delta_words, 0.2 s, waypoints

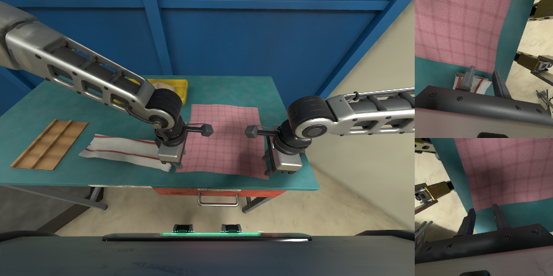R 185 394 175, 0 100 0, 10 0 100, 39. L -85 395 198, -1 100 0, -11 0 -99, 39. Base. Head 0 55. Camera 1300, 0 82 57, 100 0 0

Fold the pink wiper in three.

R down 3 tipaway 0 L down 3 tipaway 0
